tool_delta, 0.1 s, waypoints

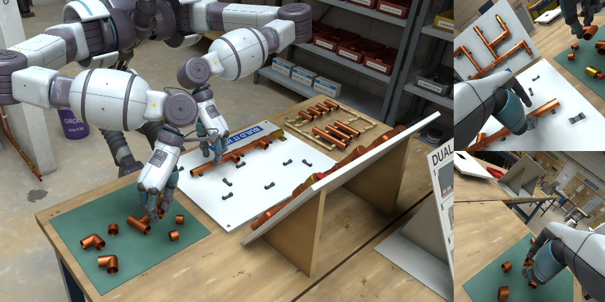R -138 720 769, -4 100 -4, -51 -5 -86, 10, tips 21 36 153, 24 77 154, 9 56 79. L -15 749 1049, 1 100 0, -66 0 75, 15, tips 23 -33 153, 24 -81 155, 9 -56 79. Base. Camera 1607, 2 57 82, 100 -4 0

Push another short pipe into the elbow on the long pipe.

R478443497496497465490t502516496i502484495m500501499 L415505471500501529499t499499500i500499500m500501509 B500500500
